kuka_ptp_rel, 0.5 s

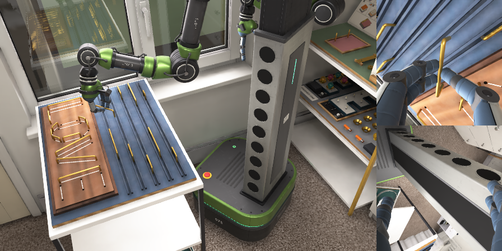R joints 0 -51 143 -160 92 3, 66 -145 911, -65 27 -71, -76 -20 62, 126, tips 0 -75 146, 12 74 147, -12 74 147. L joints 46 6 105 -18 -99 -128, 367 515 887, 7 -31 -95, -21 92 -32, 1, tips 0 10 145, 12 -8 146, -12 -8 146. Torso joints 661. Base. Camera -614 1145 1754, 49 -56 -67, -78 -62 -5

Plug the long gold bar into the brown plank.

R: PTP_REL {A1 0.07, A2 -0.02, A3 0.01, A4 0.01, A5 0.01, A6 -0.07}
L: PTP_REL {A1 0.21, A2 17.01, A3 -25.00, A4 -2.10, A5 -4.70, A6 34.09}
L: GRIP(0.4)
